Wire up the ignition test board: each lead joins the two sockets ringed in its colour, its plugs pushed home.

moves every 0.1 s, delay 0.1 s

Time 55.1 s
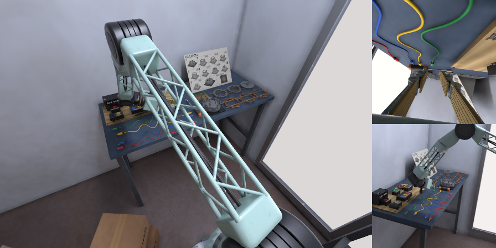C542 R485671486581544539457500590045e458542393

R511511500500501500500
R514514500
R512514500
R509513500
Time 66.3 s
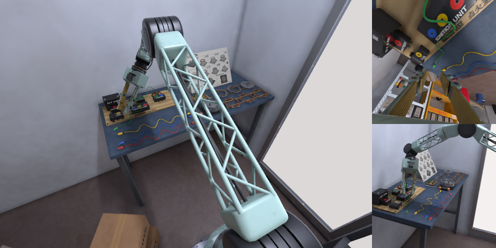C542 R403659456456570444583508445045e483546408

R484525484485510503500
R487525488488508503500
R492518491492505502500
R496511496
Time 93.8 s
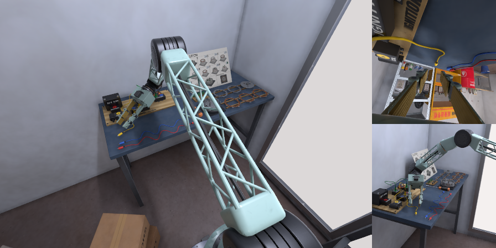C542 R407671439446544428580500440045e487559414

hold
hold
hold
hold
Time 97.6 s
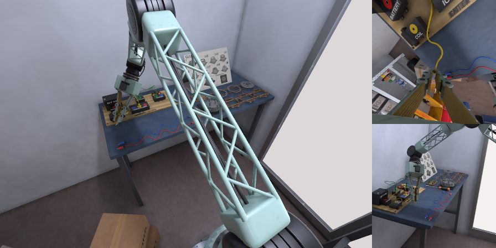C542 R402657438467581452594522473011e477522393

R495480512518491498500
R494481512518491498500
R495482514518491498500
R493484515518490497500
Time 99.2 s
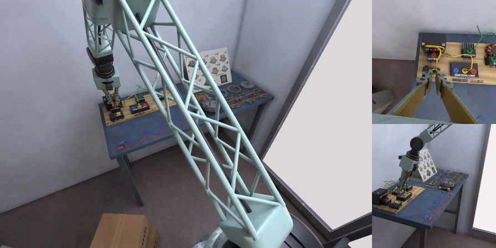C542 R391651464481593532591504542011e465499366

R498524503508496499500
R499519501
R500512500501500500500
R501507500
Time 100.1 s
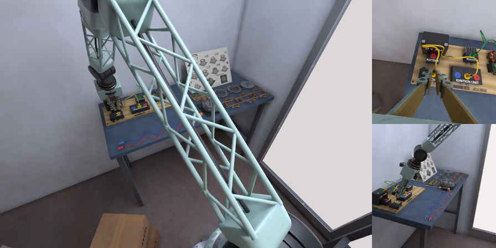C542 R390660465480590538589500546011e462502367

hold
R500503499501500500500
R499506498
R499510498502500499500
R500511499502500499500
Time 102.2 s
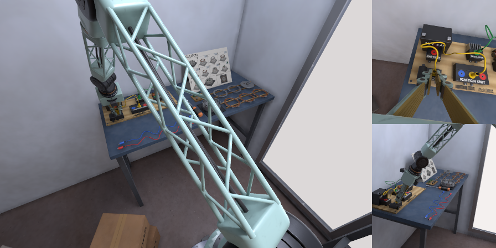C542 R390668464481590540589498546011e459507368

hold
R500497499500500500510
R500497499500500501509
hold
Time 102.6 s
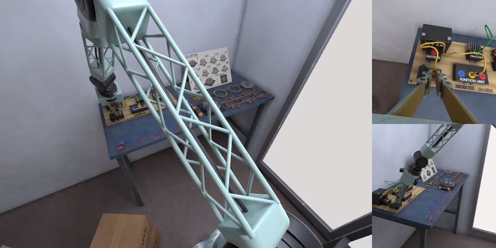C542 R390668464481590540589498545016e459507368

R501499500
hold
hold
hold
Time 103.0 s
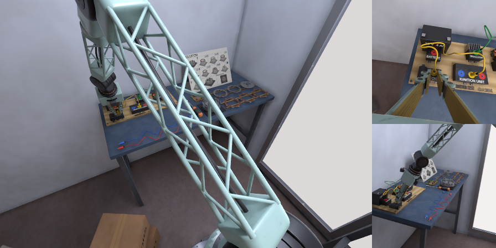C542 R390668464481589540589498545020e459506368

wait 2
R501494498
R503488495499501500500
R505479491496503501500
R506475489492505502500
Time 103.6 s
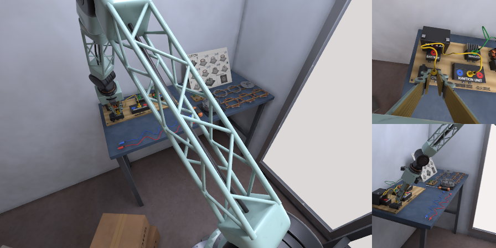C542 R391663462481590539590499544020e461503366

R507474489488508503500
R507478488485509504500
R507482487483510505500
R508483486482511506525
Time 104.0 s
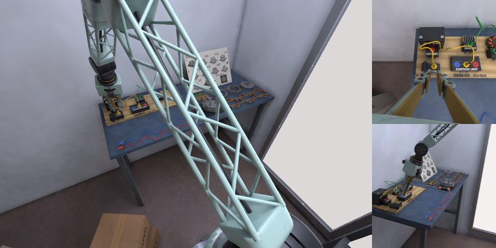C542 R395653457481595525594511531020e467497366

R509485486482511506500
R510487485482510505500
R511488484482510505500
R512489483482511506500
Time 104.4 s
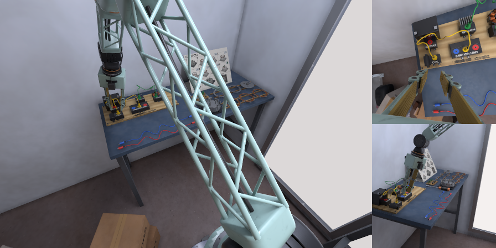C542 R399648451476597505597523511045e474495369

R512491483482511506500
R513494482482511506500
R513497482482510505500
R514499481482510505500
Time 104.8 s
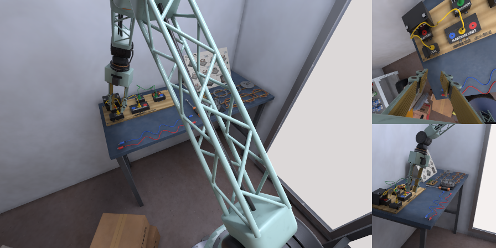C542 R404645443468594488595531489045e481495373

R514501482482511506500
R514504482482511506500
R513506482482510506500
R512508482482510505500
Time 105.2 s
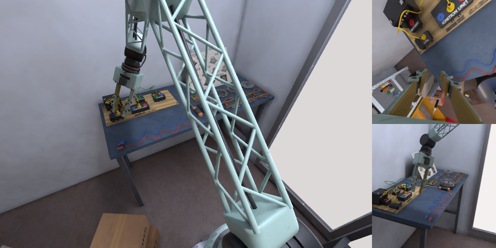C542 R410646436458586472589532467045e487497379

R512509483482511505500
R512511483482511506500
R511513484482511506500
R510514485482511506500
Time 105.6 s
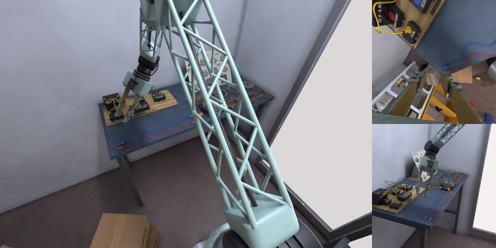C542 R415650429447575461579528446045e493503386

R509516486483510505500
R508517486483510505500
R506518487483511506500
R505519488483511506500
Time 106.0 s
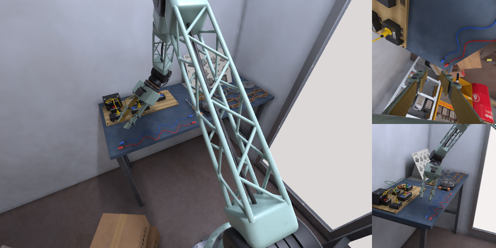C542 R418657423435560454568518429045e498512395

R504520490483510505500
R501521491484510505500
R499521492486510505500
R499520493488508504500
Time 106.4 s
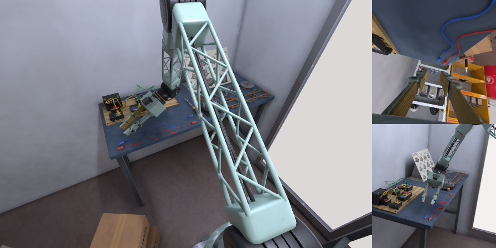C542 R419665419424545453555505417045e500524404

R499517495492505503500
R498511497496502502500
R499505499
hold
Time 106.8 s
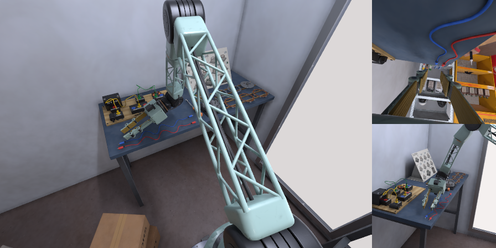C542 R418671418421538453551500414045e501532408

R500501500500500499500
hold
hold
hold
hold
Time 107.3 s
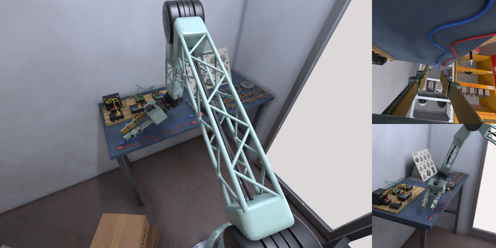C542 R418671418421539453551500414045e500531408

R499503498500500500477
R497507496
R494512494
R493515493
R493515493
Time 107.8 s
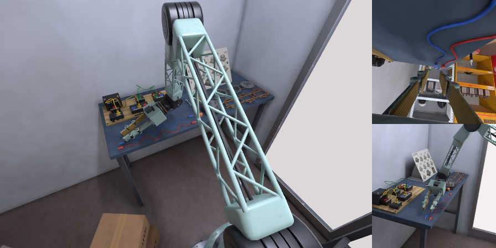C542 R416674416421539453551500414025e498535409

R495512495
R496511497
R497510498
R497507498
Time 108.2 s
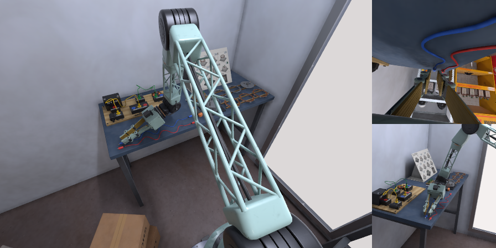C542 R414680414421539453551500414022e496539410

R498504499
hold
hold
R500502500500500500490
R500502500500500500490
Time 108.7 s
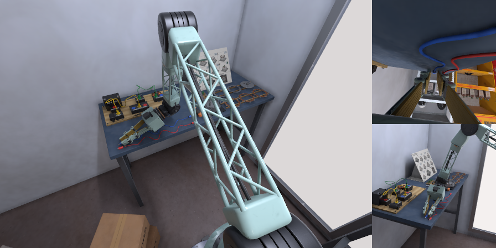C542 R414681413421539453551500414022e495539410

R500502500500500499490
R499501500501500499487
hold
R500501500500500500500
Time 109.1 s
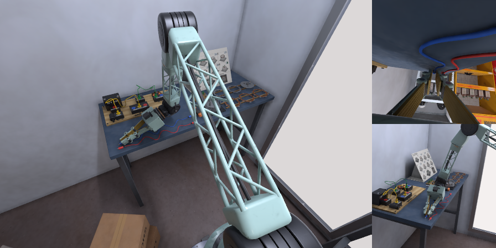C542 R414681413421539453551500414011e495539410

hold
hold
hold
hold
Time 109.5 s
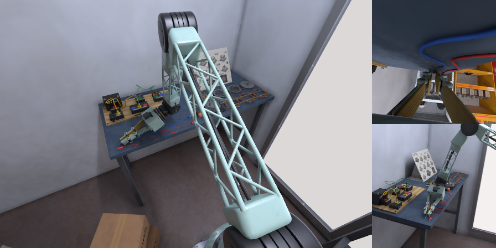C542 R414681413421539453551500414010e495539410

R500496501501499499500
R500491502503498499500
R500482503507495498500
R500477505511493497500
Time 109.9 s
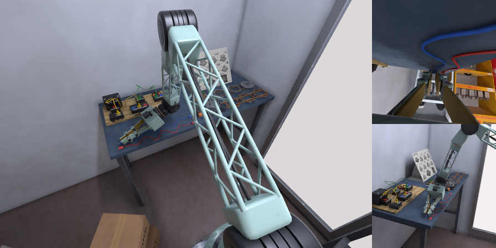C542 R414679414422541452553502415010e495535408

R500475508513490495500
R500476510515489494500
R499477513516488494500
R499478515516489495500
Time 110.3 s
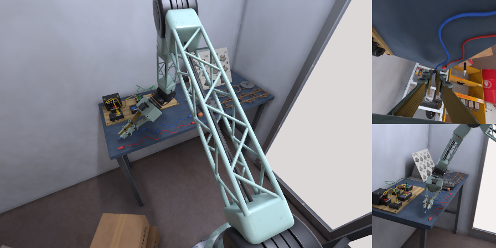C542 R414668417432554451565514425010e493520399

R500480517516489495500
R500482518516489495500
R500483520516489495500
R499484522516489495500
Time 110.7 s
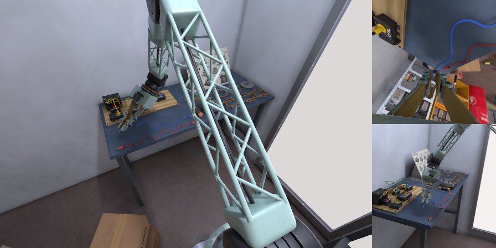C542 R414660425443569455577525441010e491510392

R499485522517489495500
R499486522517489495500
R499487524517489495500
R499489524516489495500
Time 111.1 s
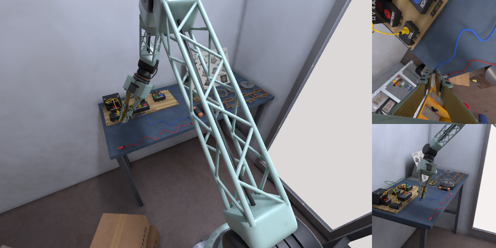C542 R414654434455582464587531462010e488504385

R499490525516490495500
R500491525517490495500
R500492525517489495500
R499494525517489495500
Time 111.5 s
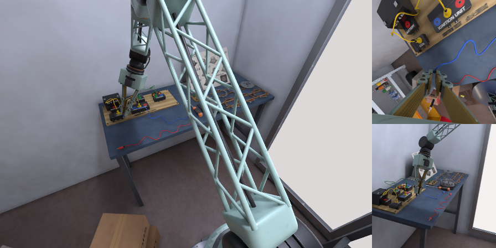C542 R413650445465591477593532483010e485500380

R499495527517489495500
R499495527518490495500
R499497526518490495500
R500499526518489495500
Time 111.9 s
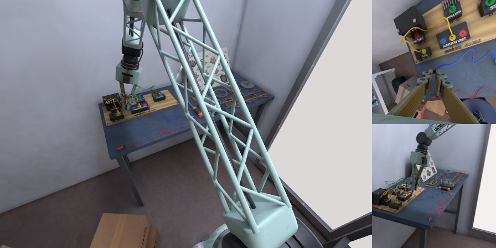C542 R413647456473596494596527506010e483497376

R500502527517489495500
R500503526517489495500
R500505526517489495500
R500508525517490495500
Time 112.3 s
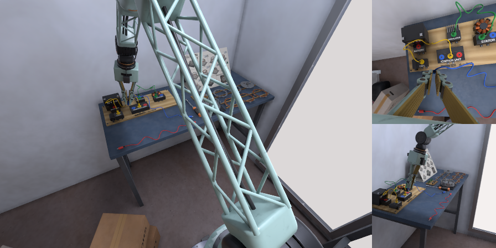C542 R413647467479597512595517527010e480497374

R500513524517490495500
R500517521516491495500
R500521517513493496500
R499522512509495498500
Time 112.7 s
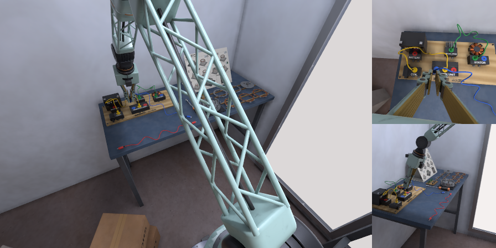C542 R413652477482594530590503542010e477499374

R500518507505497499500
R501512503
R501507501
hold
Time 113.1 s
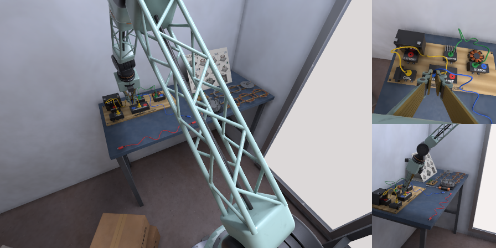C542 R413659480482592535589500546010e475502376

R500502499
hold
hold
hold
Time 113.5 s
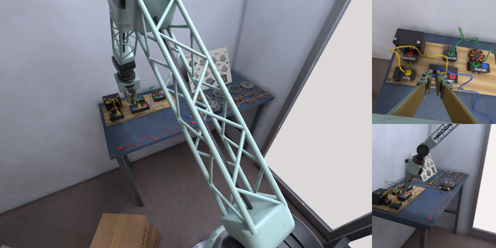C542 R413659480482592535589500546010e475502376

hold
R500503500
R500506500501500500500
R500510499
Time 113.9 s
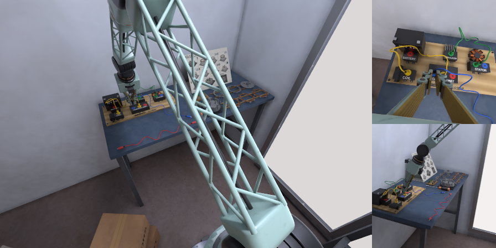C542 R413660480482592535589500546010e475503377

R500511498502500501500
R500511499
R501510500
R501509500499500499500
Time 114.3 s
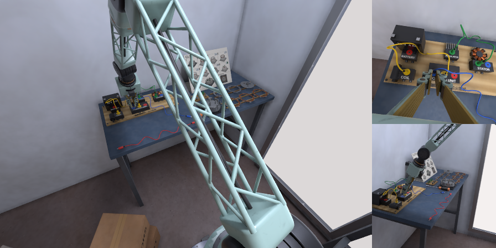C542 R412665479482591537589499546010e474505378

R500511500
R501514499498500499500
R501519498498500498500
R502522498497500498500
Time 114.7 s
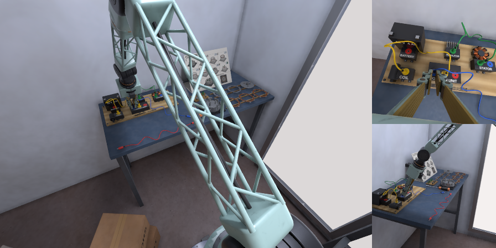C542 R412667479482591537589500546010e473506379

R502524498496500497500
R502521498
R502519498
R502515498498501498500
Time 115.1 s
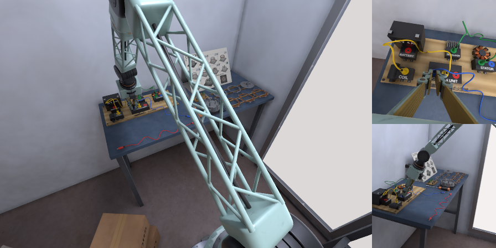C542 R412668480482591536589499546010e472507379

R501509499498500499500
R501504499498500500500
R501499500499500500500
R501498500
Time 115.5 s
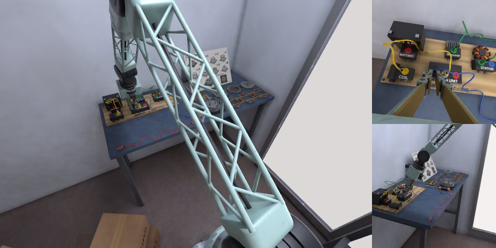C542 R412668479481592535589501546010e474506379

hold
hold
hold
R501498500501501501510
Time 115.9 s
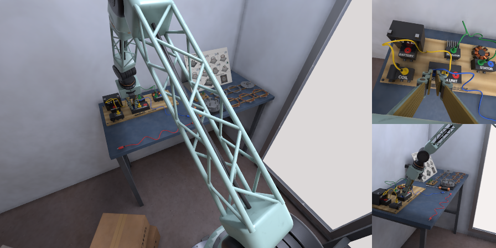C542 R412668479481592535589501546010e474506379

hold
hold
hold
R500501500500500499500
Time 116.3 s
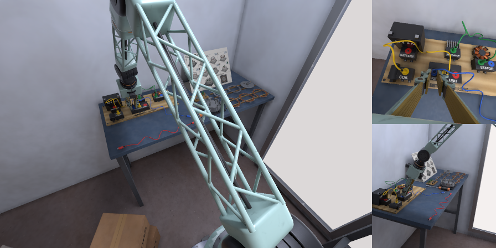C542 R413667479482591536589500545020e473506379

hold
hold
R500500500
hold
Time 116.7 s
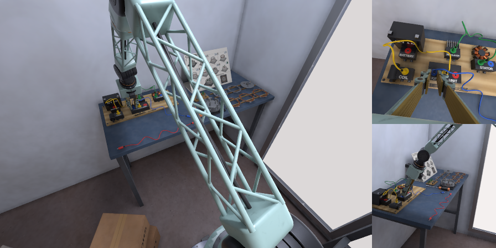C542 R413667479482591536589499546021e473506378

hold
R501495499
R504488497
R508477494498498497500
R513471492495497494500
